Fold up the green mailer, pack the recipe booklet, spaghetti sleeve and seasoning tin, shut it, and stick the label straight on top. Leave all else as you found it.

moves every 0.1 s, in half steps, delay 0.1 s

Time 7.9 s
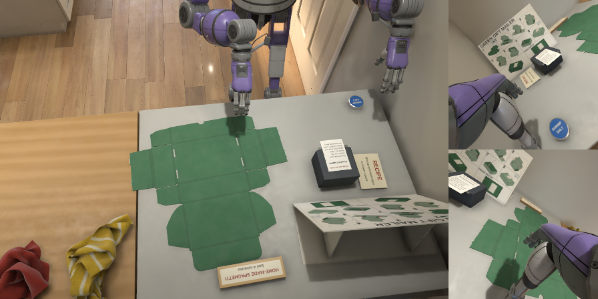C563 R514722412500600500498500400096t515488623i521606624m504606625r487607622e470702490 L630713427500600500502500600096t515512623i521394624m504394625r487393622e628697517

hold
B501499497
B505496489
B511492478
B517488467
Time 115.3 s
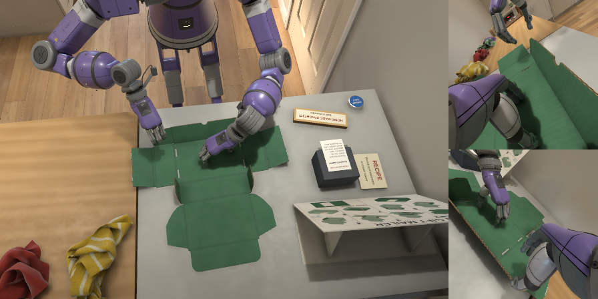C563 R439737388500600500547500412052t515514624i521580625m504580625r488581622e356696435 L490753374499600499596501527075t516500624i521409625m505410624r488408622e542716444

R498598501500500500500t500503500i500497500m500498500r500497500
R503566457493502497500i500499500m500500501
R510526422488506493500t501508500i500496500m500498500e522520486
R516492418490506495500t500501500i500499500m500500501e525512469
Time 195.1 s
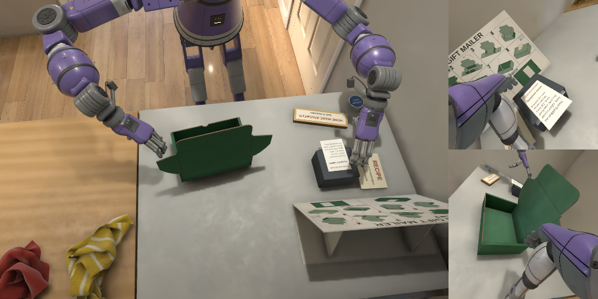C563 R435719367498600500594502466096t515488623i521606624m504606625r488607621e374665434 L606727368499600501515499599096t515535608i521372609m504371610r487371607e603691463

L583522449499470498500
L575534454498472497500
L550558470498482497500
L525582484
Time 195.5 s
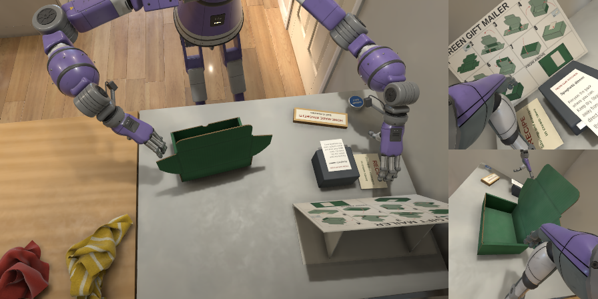C563 R435719367498600500594502466096t515488623i521606624m504606625r488607621e374665434 L621735359499600500496500600096t515535608i521372609m504371610r487371607e598690452

L508568495
L501534497
hold
L500500500
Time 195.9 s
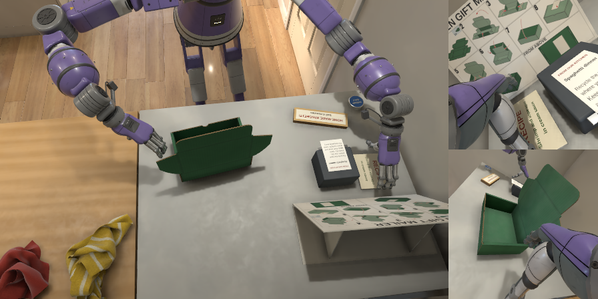C563 R435719367499600500594502466096t515488623i521606624m504606625r488607621e374665434 L622744358500600500496500600096t515535608i521372609m504371610r487371607e596692450

L500500500
L502522499
L501554497500498500500
L499560498
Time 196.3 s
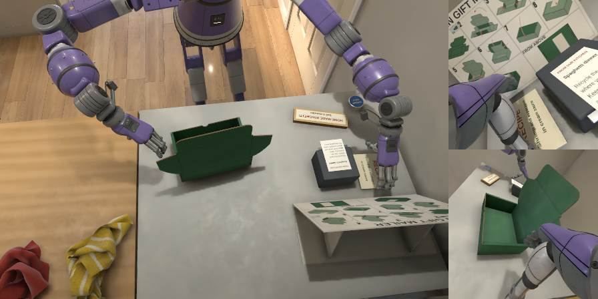C563 R435719367499600500594502466096t515488623i521606624m504606625r488607621e374665434 L622749358500600500495500600096t515535608i521372609m504371610r487371607e594694449

L499542498
L500522500
hold
hold
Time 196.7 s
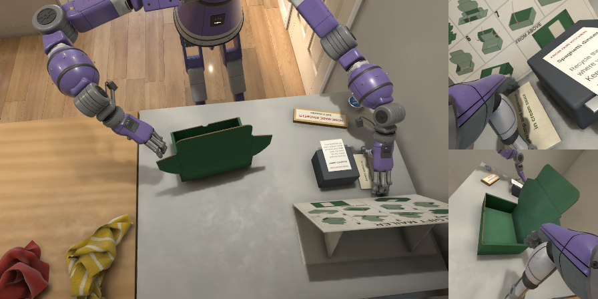C563 R435719367499600500594502466096t515488623i521606624m504606625r488607621e374665434 L622755357500600500495500600096t515535608i521372609m504371610r487371607e592695448

Li500502501m500502501r500503502
L500500500t500494505i500508506m500507506r500509506
Lt500489509i500512510m500512510r500514510
Lt500489509i500511509m500512509r500512509
Lt500492505i500506504m500506504r500505503
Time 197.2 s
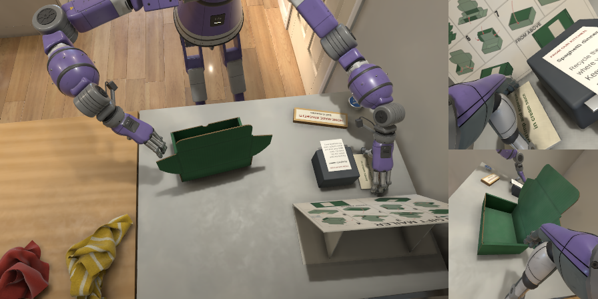C563 R435719367499600500594502466096t515488623i521606624m504606625r488607621e374665434 L622755357500600500495500600096t515527614i521380616m504380618r487381614e592695448

Lt500500501i500502501m500507504r500499499
Lt500502497i500506502m500503500r500502501
Lt500497501i500509504m500504501r500502501
Lt500490504i499511504m500505500
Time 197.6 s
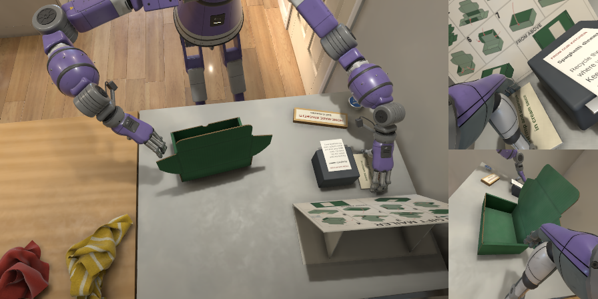C563 R435719367499600500594502466096t515488623i521606624m504606625r488607621e374665434 L622755357500600499495501600096t515527615i521384618m504383620r487383615e592695448

Li499509504r500503501
Lt500487505i499513505m500508503
Li500514506
Lt499488504
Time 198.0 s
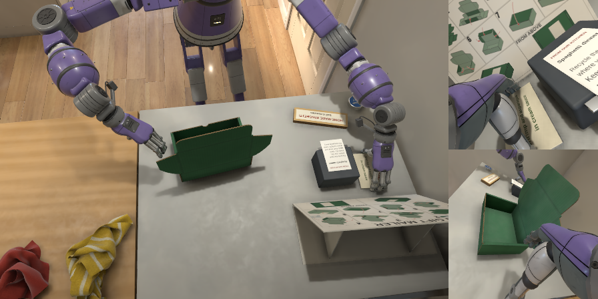C563 R435719367499600500594501466096t515488623i521606624m504606625r488607621e374665434 L622754357500600499495501600096t516524617i521384619m504384620r487384616e592695448

L500504500
L500472500
L500428500t497489503
L491394501
L478392502t496490503r501504502
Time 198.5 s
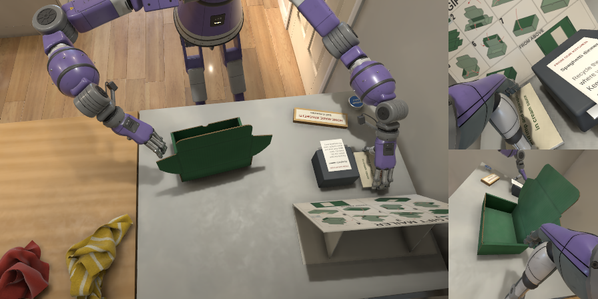C563 R436719366499600500594502466096t515488623i521606624m504606625r488607621e374665434 L622745357500600500495501600096t517523617i521384619m504384621r487384616e596693451

L458412513501504502500
L439432523501510502500e525490536
L423460540501518502500t496491503m501509502r501506502
L415482552501524502500
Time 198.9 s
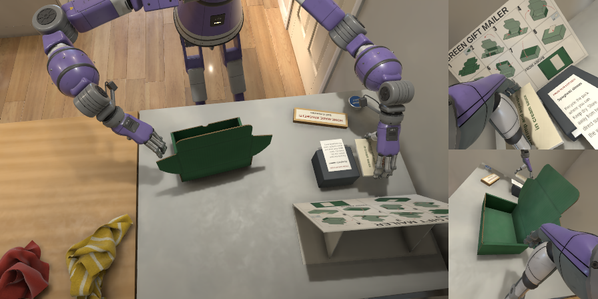C563 R435719366499600500594501466096t515488623i521606624m504606625r488607621e374665434 L611727361501600499500501600096t516523617i521383619m504383621r488384616e601691459

L410496563501528502500
L408500564501530502500
L408502564501532502500
L406502565501532502500
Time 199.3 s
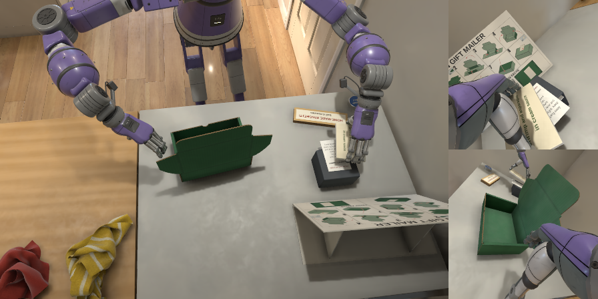C563 R435719367499600500594501466096t515488623i521606624m504606625r488607621e374665434 L595726372501600499517500599096t515524617i522384619m504384621r488384616e604692469

L406500565501532502500
L406500565501530502500
L406500565501530502500
L406500565501530502500
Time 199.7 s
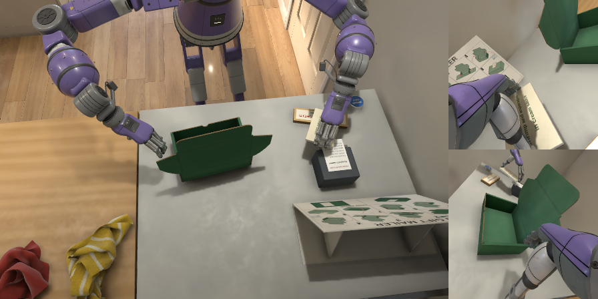C563 R435719367499600500594501466096t515488623i521606624m504606625r488607621e374665434 L573726388501600499541500591096t515524617i522384619m504384621r488384616e606692480

L406500553501532502500
L403502538502532503500i499513505m500508502r500506502
L399504510501530502500
L397504483501530502500
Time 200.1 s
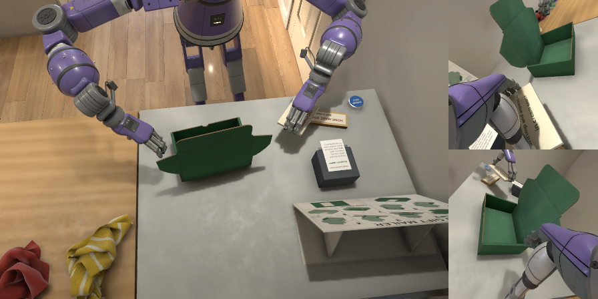C563 R435719367499600500594502466096t515488623i521606624m504606625r488607621e374665434 L554726399500600500560500580096t515524617i522384619m504384621r488384616e604696478

L393504467501530502500
L394506461501530502500
L393506459500530500500
L393504459500530500500
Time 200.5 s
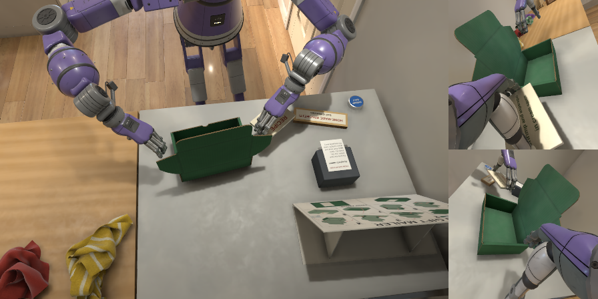C563 R435719367498600500594502466096t515488623i521606624m504606625r488607621e374665434 L531728392500600501576500565096t515524617i521384619m504384621r488384616e592704459

L394504461500530500500t498490504i500513505m500507502r500507503
L392506462498530501500
L394506461498530501500
L398504463498528501500
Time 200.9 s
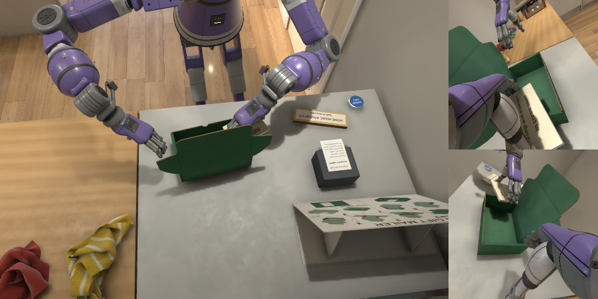C563 R435719367498600500594502466096t515488623i521606624m504606625r488607621e374665434 L508729384500600501589499546096t515525617i522385620m504385621r487385617e576706442

L395504463498530501500
L395506463498530501500
L428504473498520501500
L468500487
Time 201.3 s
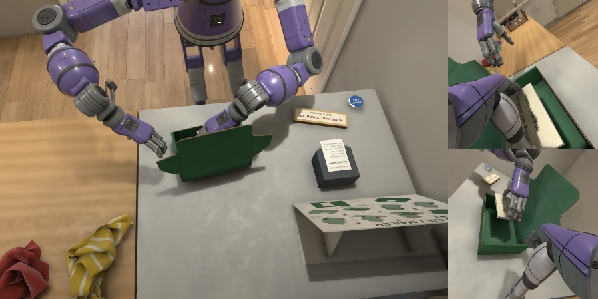C563 R435719367498600500594502466096t515488623i521606624m504606625r488607621e374665434 L489730378501600501596499528096t515525617i521385620m504385621r487385617e562703431

Li500511504m500505501r500507503
hold
hold
L500500500r500508503
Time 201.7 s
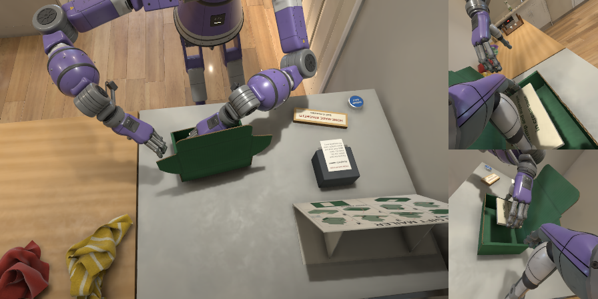C563 R436719367498600500594502466096t515488623i521606624m504606625r488607621e374665434 L485730376500600500597500525096t515525617i521385620m504385621r487385618e558702429

L500512500
L502552499
L502590496
L502602496
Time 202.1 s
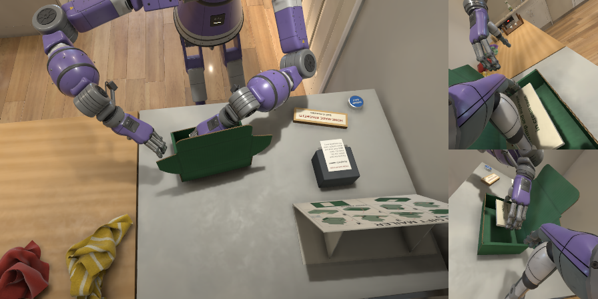C563 R435719367499600500594502466096t515488623i521606624m504606625r488607621e374665434 L485738376500600500597500525096t515525617i521385620m504385621r487386618e557706432

L501592497
L500564500
L500530500
hold
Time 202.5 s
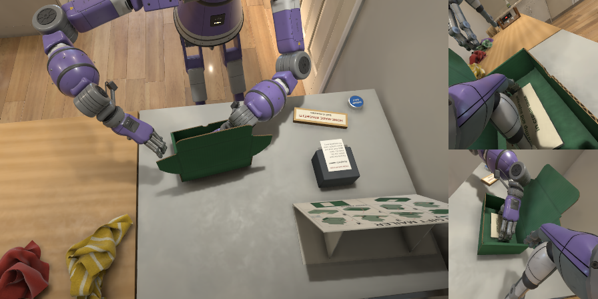C563 R435719367499600500594502466096t515488623i521606624m504606625r488607621e374665434 L485754375500600500597500525096t516525617i521385620m504385621r487386618e555710435

Lt496488504i500510504m501505501r501509503
hold
hold
L500500500500500500500
hold
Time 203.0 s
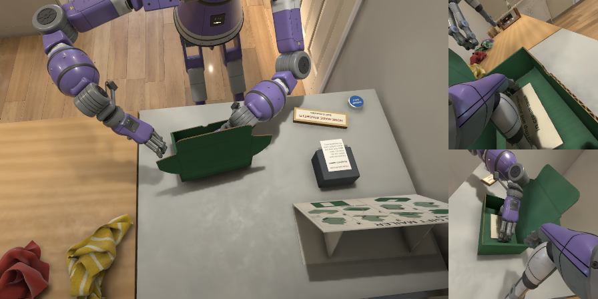C563 R435719367499600500594502466096t515488623i521606624m504606625r488607621e374665434 L485754375499600499597501525096t516525617i521385620m504385621r488386618e556710436

hold
hold
L500500500500500500500
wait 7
Lt495488504i500509503m500504500r500508503
Lt499494503i500504502m500502501r500504502
Lt501500500i500499500m500500501r501500500
Lt499501499i500499499m500499499r500499499
Lt500501499i500499499m500499498r500499499
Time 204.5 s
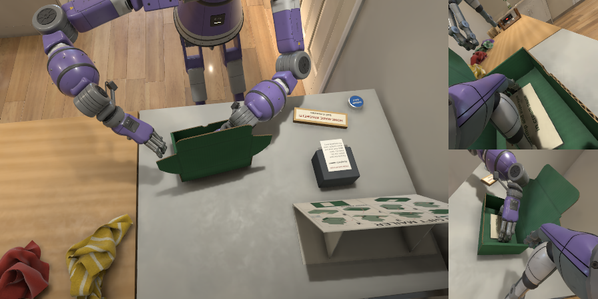C563 R435719367499600500594502466096t515488623i521606624m504606625r488607621e374665434 L485754375499600499597501525096t516526616i522383619m504383621r488384617e556710436

Lt500502498i500498498m500498498r500498498
Lt499503498i500497498m500497498r500497498
Lt499507493i500491493m500492494r500492493
Lt499504496i500494494m500494494r500492494
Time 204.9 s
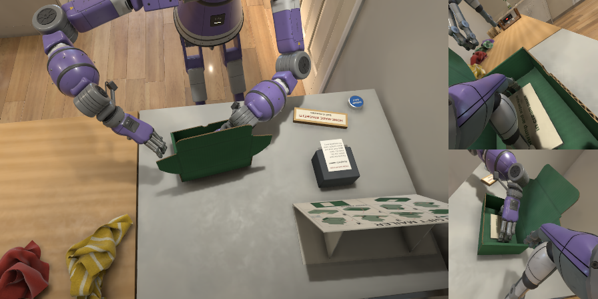C563 R435719367499600500594502466096t515488623i521606624m504606625r488607621e374665434 L485754375499600499597501525096t515531613i522379615m504379617r488380614e556710436

Lt500500499m500496496r500495496
Li499500499
L500480500502500499500
L500450500502500496500
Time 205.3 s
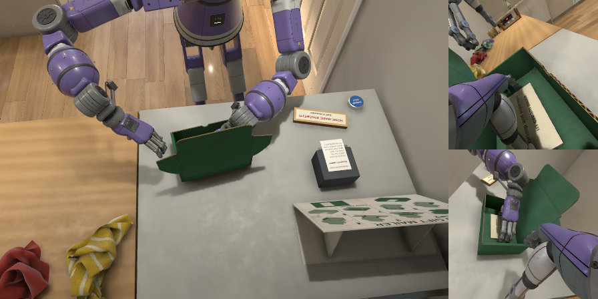C563 R435719367499600500594502466096t515488623i521606624m504606625r488607621e374665434 L485753375499600499597501525096t515531612i521376611m504375613r487375610e556710436

L502428499
L500422500
L500418500
L500418500
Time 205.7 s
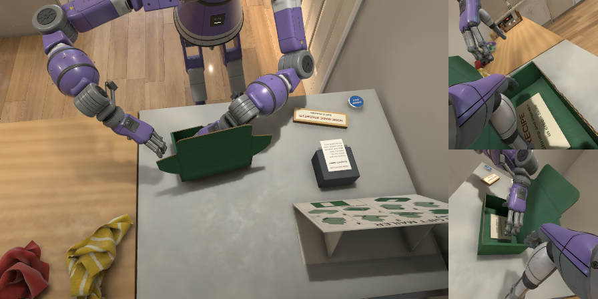C563 R435719367499600500594502466096t515488623i521606624m504606625r488607621e374665434 L485736375501600500597500525096t515531612i521376612m504375613r487375610e557704431

L500438500
L500472500
hold
hold
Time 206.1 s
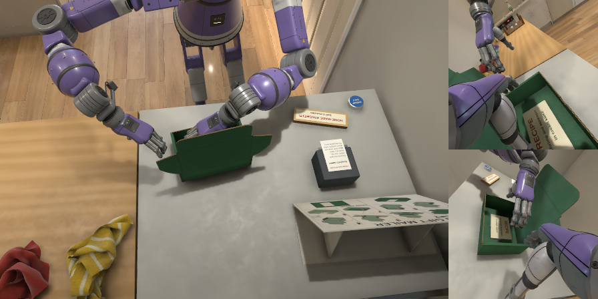C563 R435719367499600500594502466096t515488623i521606624m504606625r488607621e374665434 L485728375501600500597499525096t515531612i521376612m504375613r487375610e558701428

hold
Lt500500501i500501502m500501501
Lt500496504i500506506m500503503r500502501
Lt501490507i500512509m500509507r500506505
Lt501485509i500514509m500512509r500511508
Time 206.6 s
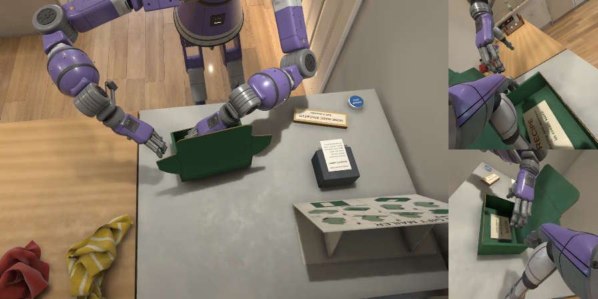C563 R435719367499600500594502466096t515488623i521606624m504606625r488607621e374665434 L485728375500600500597500525096t515526616i521381617m504379617r488377612e558701428

Lt501486507i500513507m500514508r500514509
Lt500491504m500510505r500512507
hold
hold
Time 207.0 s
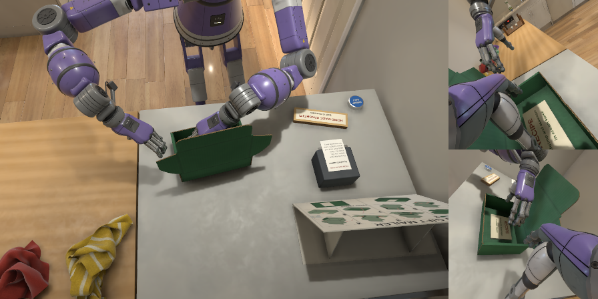C563 R435719367499600500594502466096t515488623i521606624m504606625r488607621e374665434 L485728375500600500597500525096t516513623i521394624m504392625r488391621e558701428

L507500503500498500500t499496501m500502500r500502500
L544500517500486500500t499491501i500506501m500507500r500507500
L584500531500474500500t500491501i500510501m500511500r500511500
L606502539500466500500t500494500i500507500m500506500r500505500
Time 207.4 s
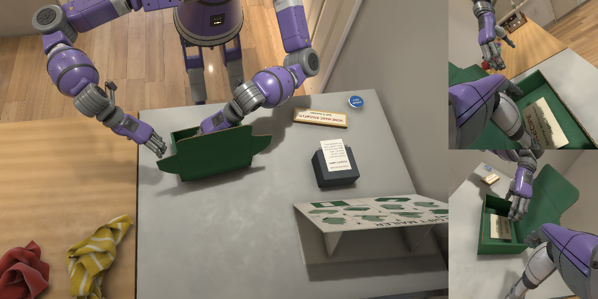C563 R435719366499600500594501466096t515488623i521606624m504606625r488607621e374665434 L491728377501600500595500532092t515506624i521399625m504398625r488398622e561703430

L607502541501466502500t500498500i501500500m500501500r500504500
L607502541501464502500t500491501i500504501m500503501r500502500
L607500541502466499500t500499500i500502500m500503500
L607500541502466499500t500501500m500502500
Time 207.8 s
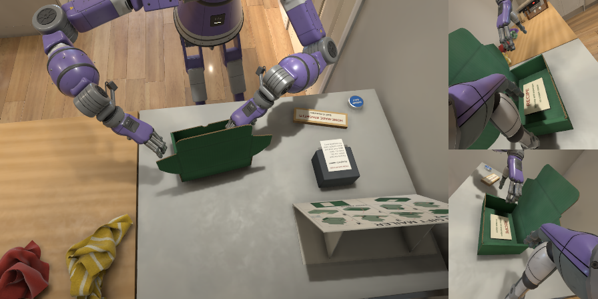C563 R435719367499600500594501466096t515488623i521606624m504606625r488607621e374665434 L517728387500600500582501557078t515498625i521406626m504404625r488404622e583706450

L606502539502466499500
L604502540502466499500
L607502541502464499500
L604502540500466500500
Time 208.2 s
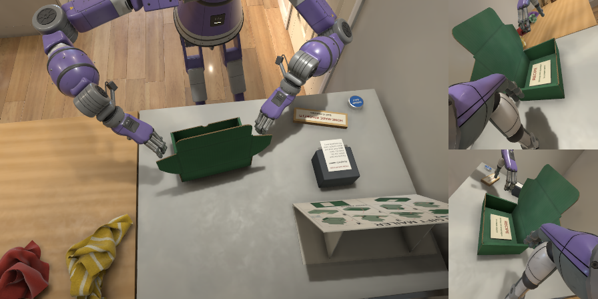C563 R435719367499600500594501466096t515488623i521606624m504606625r488607621e374665434 L539728395500600500564500576081t515501624i521405625m504405625r488404622e598702469

L603502538500466500500
L607500541502466499500
L606500539502466499500
L606502539500466500500
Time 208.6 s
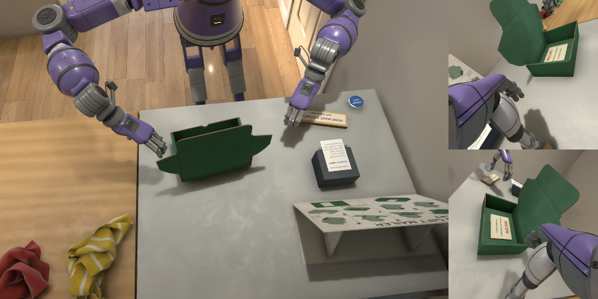C563 R435719367499600500594501466096t515488623i521606624m504606625r488607621e374665434 L562728403500600500543500590081t515501624i521405625m504405625r488404622e608690489

L604504540500466500500
L598512537502468499500
L583526530502470499500e524382530
L548558519e507460515
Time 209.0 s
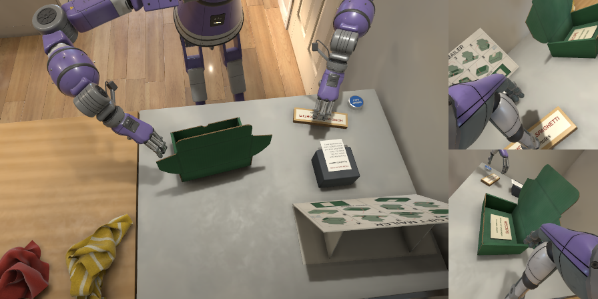C563 R435719367499600500594501466096t515488623i521606624m504606625r488607621e374665434 L582731410499600500521500598082t515501624i521405625m504405625r488404622e614668502

L523580509
L505562504
hold
hold
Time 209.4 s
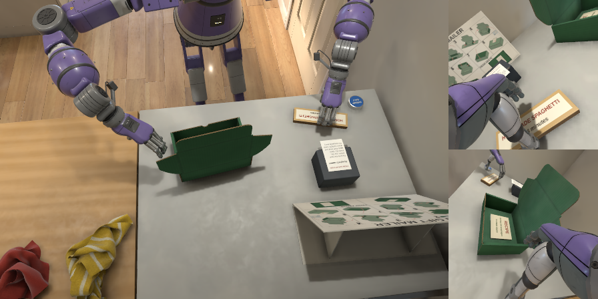C563 R436719367499600500594502466096t515488623i521606624m504606625r488607621e374665434 L585742411499600500519500598082t515501624i521405625m504405625r488404622e613674503

hold
hold
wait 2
L503498501500498500500
hold
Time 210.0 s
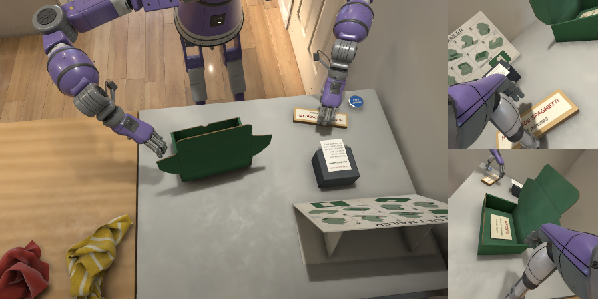C563 R435719367499600500594502466096t515488623i521606624m504606625r488607621e374665434 L585742411500600500519500598082t515501624i521405625m504405625r488404622e613674503

L500500500
hold
L500506500
L502532503500498500500
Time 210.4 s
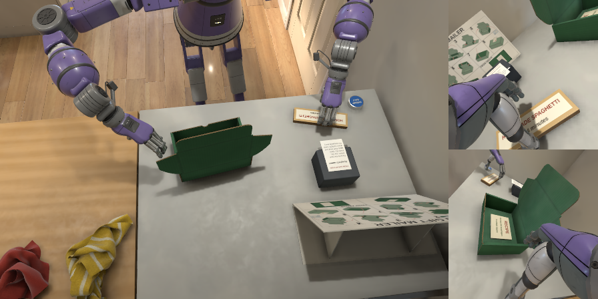C563 R435719367499600500594502466096t515488623i521606624m504606625r488607621e374665434 L585742411500600500518500598082t515501624i521405625m504405625r488404622e613674503

L505558504500494500500
L504556502
L501538502
L498518501
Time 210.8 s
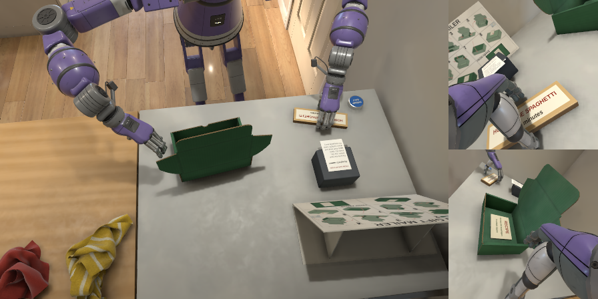C563 R436719367499600500594502466096t515488623i521606624m504606625r488607621e374665434 L586751412499600501516500599082t515501624i521405625m504405625r488404622e610682504

hold
hold
Lt500497500i500504500m500503500r500503500
Lt500492500i500509500m500509500r500509500
L500500500t500488500i500513500m500512500r500512500
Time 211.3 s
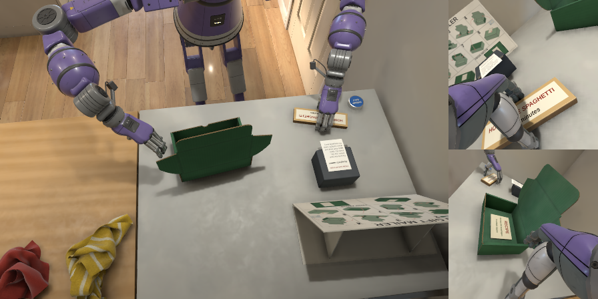C563 R435719367499600500594502466096t515488623i521606624m504606625r488607621e374665434 L586753412500600500516500599078t515500624i521407625m504406625r488406622e609683504

Lt500489500i500513500m500512500r500512500
Lt500489500i500505500m500511500r500510500
Lt500502500i500499500m500505500r500505500
Lt500497500i500502500m500499500r499500500
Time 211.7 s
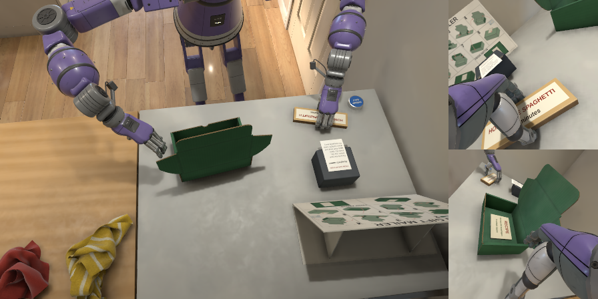C563 R435719367499600500594502466096t515488623i521606624m504606625r488607621e374665434 L586753412500600500516500599057t515490625i521418625m504418625r488418622e609683504

Lt500487499i500507500m500501500r500501500
Lt501478497i500512499m500503499r500502500
Lt501477497i500512499m500505499
Lt501477497i500514498m500508499
hold
Lr500503499
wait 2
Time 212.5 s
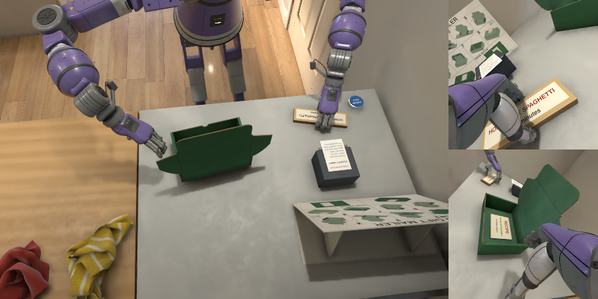C563 R435719367499600500594502466096t515488623i521606624m504606625r488607621e374665434 L586753412500600500516500599055t516489624i521420625m504419625r487419621e609683504

L500458500
L502414499
L495394496
L481400493
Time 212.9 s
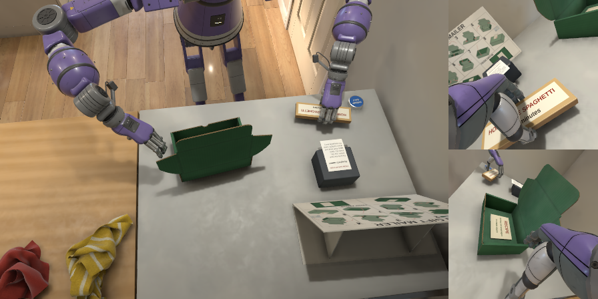C563 R436719367499600500594502466096t515488623i521606624m504606625r488607621e374665434 L586739412500600500516500599055t516489624i521420625m504419625r487419621e614671503

L464416485
L448434479500496500500
L428464473500492500500
L412486466500490500500
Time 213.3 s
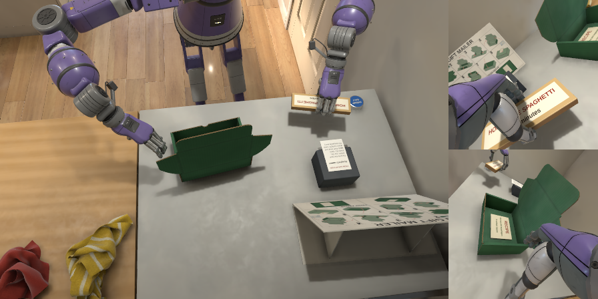C563 R435719367498600500594502466096t515488623i521606624m504606625r488607621e374665434 L577725409500600500513500599055t516489624i521420625m504419625r487419621e614671501

L403498460500490500500t500477497r501503500
L403500460500490500500
L400502462500488500500
L402502463500488500500
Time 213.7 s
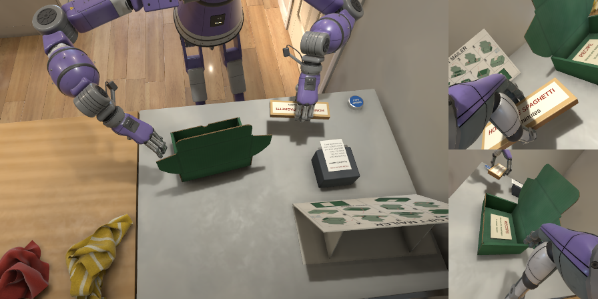C563 R435719367498600500594502466096t515488623i521606624m504606625r488607621e374665434 L554725400500600501504499600055t515489624i521420625m504419625r488419621e601701479

L401502461500488500500
L402502463500490500500
L402502463500490500500
L402502463500488500500
